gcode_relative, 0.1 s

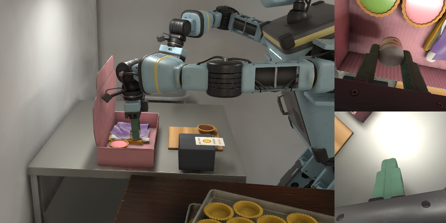R 546 -186 174, 25 34 -91, 82 -57 1, 0. L 627 197 80, -9 0 -100, 0 -100 0, 33. Base. Camera 509 1333 580, 2 -94 -35, -100 -3 3

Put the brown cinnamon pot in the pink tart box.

T2 G91 G1 X2.8 Y-0.5 Z-6.1 A0.0 B0.0 C0.0 S31.0
